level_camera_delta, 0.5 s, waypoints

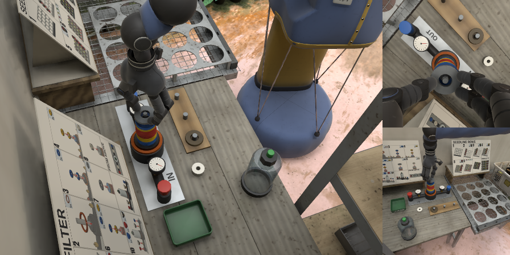R -68 772 577, 0 100 0, 88 0 -48, 32, tips 0 -27 176, 15 27 178, -15 27 178. Base. Camera 981, 6 82 56, 100 -7 0

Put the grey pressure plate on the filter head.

R501520501500500500485t500509497i500493498m500493498 B500500500
